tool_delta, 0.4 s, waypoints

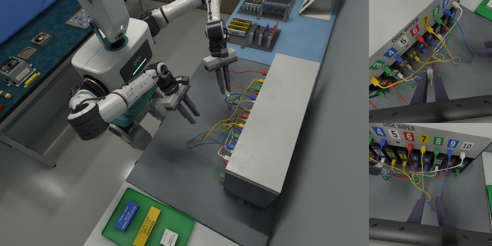R -56 772 493, 42 88 -22, -47 0 -89, 30. L 87 763 621, 15 91 -38, -92 -1 -39, 16. Base. Camera 968, -11 85 52, 99 13 0

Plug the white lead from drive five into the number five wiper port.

R500500500 L536489507521507456484 B500500500
